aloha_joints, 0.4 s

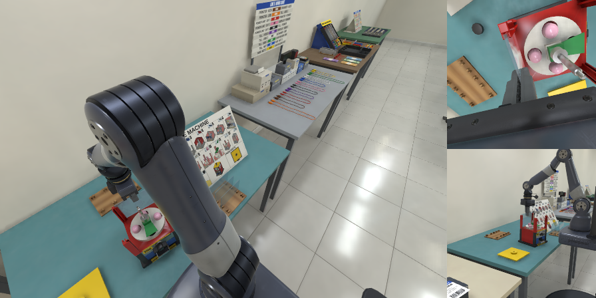R joints -6 29 96 0 56 108, 467 44 979, -1 0 -100, -98 21 1, 3. Torso joints 531. Base. Camera -5 92 1560, 47 -54 -70, -75 -66 0
[-0.107, 0.507, 1.670, -0.001, 0.972, 1.893, 0.03, 0.531, 0.000, 0.000, 0.000]

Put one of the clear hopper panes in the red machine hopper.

[-0.107, 0.528, 1.680, 0.000, 0.941, 1.892, 0.00, 0.531, 0.000, 0.000, 0.000]
